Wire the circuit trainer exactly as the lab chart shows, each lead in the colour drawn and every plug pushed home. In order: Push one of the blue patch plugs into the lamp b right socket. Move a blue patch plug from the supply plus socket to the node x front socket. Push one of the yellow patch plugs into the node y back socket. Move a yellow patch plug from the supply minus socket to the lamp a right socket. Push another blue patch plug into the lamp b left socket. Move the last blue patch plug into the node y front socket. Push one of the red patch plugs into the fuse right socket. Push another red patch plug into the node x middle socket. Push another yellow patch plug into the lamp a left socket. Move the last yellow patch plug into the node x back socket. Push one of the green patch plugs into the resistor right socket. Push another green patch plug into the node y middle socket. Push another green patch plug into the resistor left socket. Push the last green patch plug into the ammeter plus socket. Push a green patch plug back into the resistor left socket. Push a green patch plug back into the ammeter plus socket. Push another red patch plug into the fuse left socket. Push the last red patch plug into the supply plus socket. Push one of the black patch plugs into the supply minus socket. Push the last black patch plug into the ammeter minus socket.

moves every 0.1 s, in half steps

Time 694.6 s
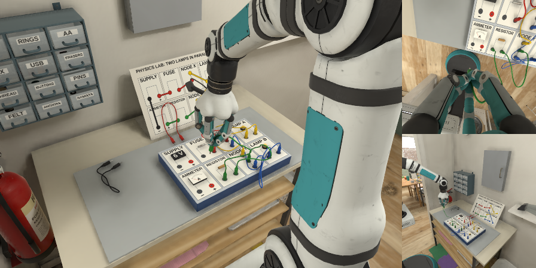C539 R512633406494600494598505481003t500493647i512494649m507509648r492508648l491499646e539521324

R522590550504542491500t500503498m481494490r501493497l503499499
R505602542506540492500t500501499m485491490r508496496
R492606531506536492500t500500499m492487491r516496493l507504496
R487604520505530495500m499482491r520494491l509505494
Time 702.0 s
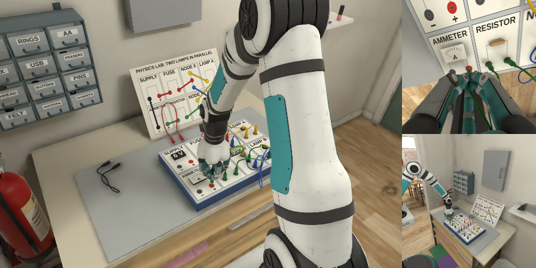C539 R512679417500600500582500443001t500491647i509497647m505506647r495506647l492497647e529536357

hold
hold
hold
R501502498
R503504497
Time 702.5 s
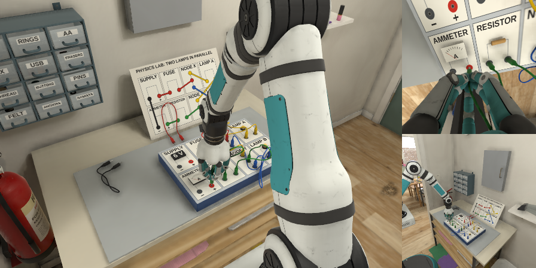C539 R512679416500600500582500443001t500491647i509497647m505506647r495506647l492497647e529535357

R503504497
R503502497
R501502496
R501502496
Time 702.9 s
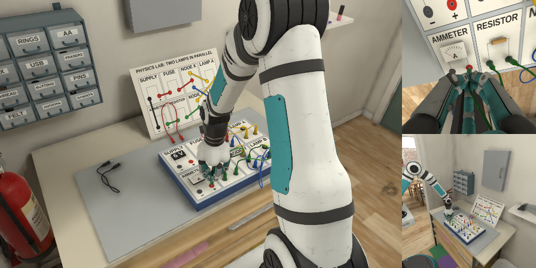C539 R512680416500600500582500443001t500491647i509497647m505506647r495506647l492497647e529536357

R501504498
R503504497
R503504497
R501504498
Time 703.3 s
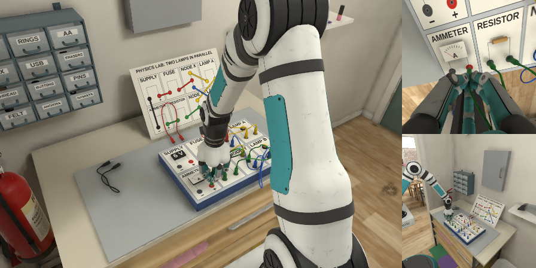C539 R512680416500600500582500443001t500491647i509497647m505507647r495506647l492497647e529536357

R501506502
R502506506
R502504508
R500504508t500505497m498497497r503498497l504502497
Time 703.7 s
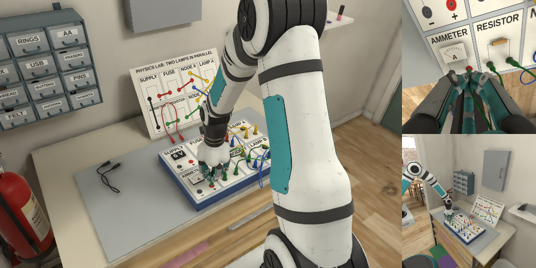C539 R512681417500600500582500443001t500491647i509497647m505507647r495506647l492497647e529537358

Rt500508496m497496496l505503495
Rt500510494r504499496l506503495
R502500499t500512493m495492494r506496495l509503494
Rt500512492m493489492r508493494l511503493
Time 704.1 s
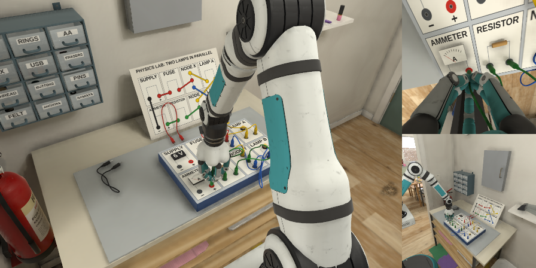C539 R512681417500600500582500443002t500493646i508499646m505508647r495508646l492498646e529537359

Rt500513492m492486491r509490493l513502493
hold
R502502499
R502508499
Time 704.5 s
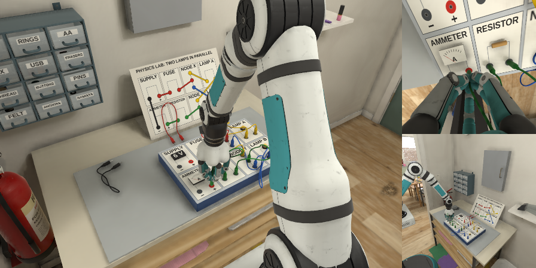C539 R512681418500600500582500443001t500493646i509498646m505508647r495508646l492498646e529537359

R502512499
R501516498
R501516498t500502499m497495498r502495499l503500499
R503518495t500503498m496492496r503492497l505501498
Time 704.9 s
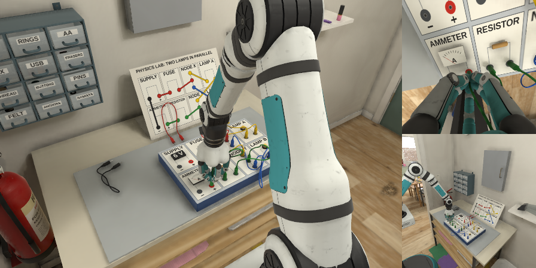C539 R512683418500600500582500443002t500492646i509498646m505508647r495508646l492498646e528538360

R501516498t500504497m494490494r504490496l507501497
R502514499t500507495m493488492r506489494l509502496
R500518500t500509494m492487491r507488492l511503494
R499520498t500511494m492486490r508487491l513504493
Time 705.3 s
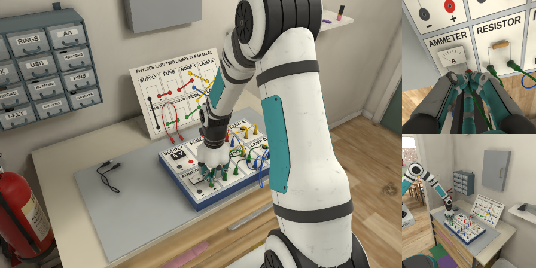C539 R512683418500600500582500443001t500491646i508497646m505507647r495506647l492497647e528538360

R501520496
R503520495
R505520496t500504499m498498499r502499499l502502498
R504522501t500506497m496497497r503498497l503504497
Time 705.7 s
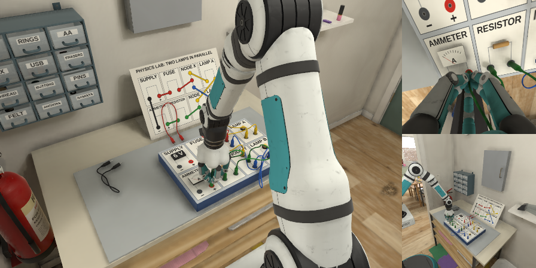C539 R512683418500600501582500443001t500491647i509497646m506506646r495506647l492496647e528538360

Rt500509496m494496496r504497496l505505496
R501520498t500511495m493493495r507495495l508506494
Rt500512494m493490494r509492493l511505493
R503522495t500512493m493488493r510490493l513505493
hold
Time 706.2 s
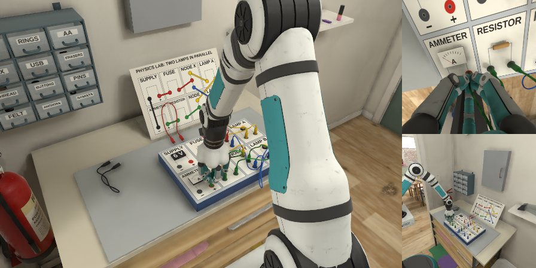C539 R512684418500600501582500442002t500493647i508499646m505508647r494509646l492499646e528539361

hold
Rt500490500i508498501m505506501r495506501l492498501
Rt500489500m504507501
Rt500489500i508497501
Rt500488499i508497500m504507500r495506500l492498500
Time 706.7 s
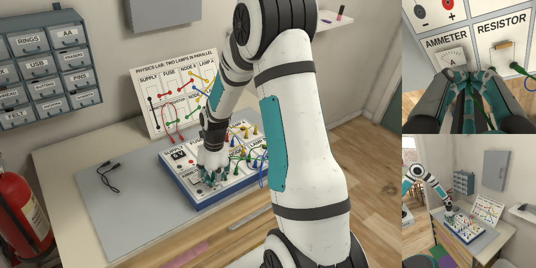C539 R512686418500600500582500443014t500485646i514497646m508513647r491512647l486497646e528540362

Rt500489500i507497500m505506500r495507500l492497500
Rt500494501i507497500m506506500r495507500l493496500
Ri505497500m504503500r497504500l494497500
Rl497498500
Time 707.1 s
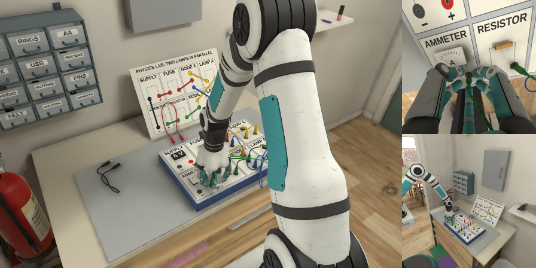C539 R512687418500600500582500442033t500475647i522494646m514520647r486520647l478494646e528540362

Rt500501500i501499500l499499500
hold
hold
R502474499
R502450499
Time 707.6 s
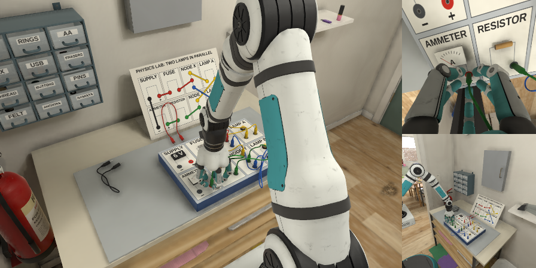C539 R512686417500600500582500443033t500475647i523493646m514520647r486520647l477493646e528539361

R501440498
R501444498
R500444500
R500448500
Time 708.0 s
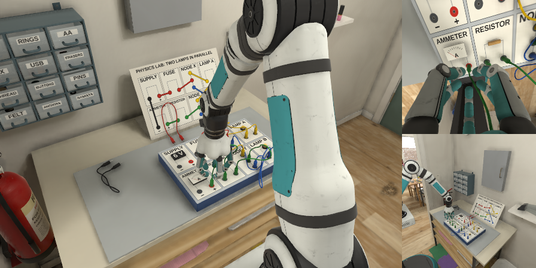C539 R512673417500600500582500443033t500475647i523493646m514520647r486520647l477493646e530533353

R502466499
hold
R502498499
hold
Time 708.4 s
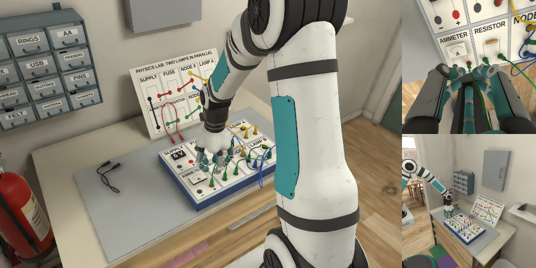C539 R512668418500600500582500443033t500475647i523493646m514520647r486520647l477493646e531531351

R501492498
R501462498
R502428499
R502406501
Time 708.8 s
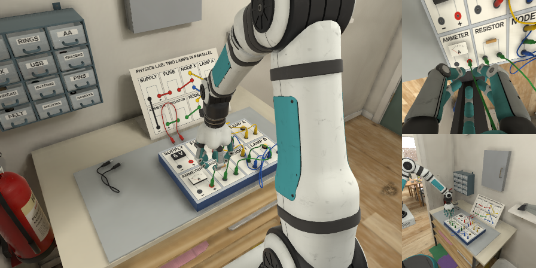C539 R512663417499600499582500443034t500475647i523493646m515521647r486520647l477493646e532529347

R504396499
R501410498
R500420500
R500450500
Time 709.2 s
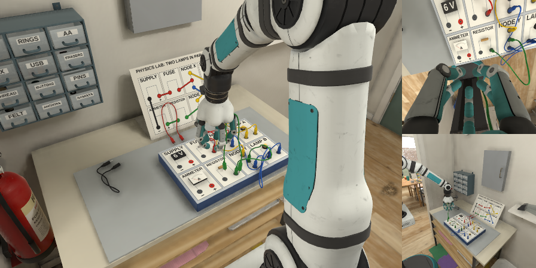C539 R512642418500600500582500443033t500475647i523493646m514520647r486520647l477493646e535524335

R502482499
hold
hold
hold
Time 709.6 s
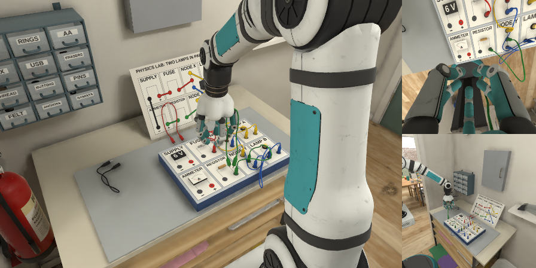C539 R512640418500600500582500443033t500475647i523493646m514520647r486520647l477493646e536524334

hold
hold
hold
hold
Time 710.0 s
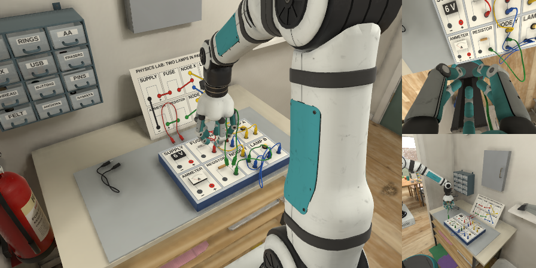C539 R512640418500600500582500443033t500475647i523493646m514520647r486520647l477493646e535524334

hold
hold
hold
hold
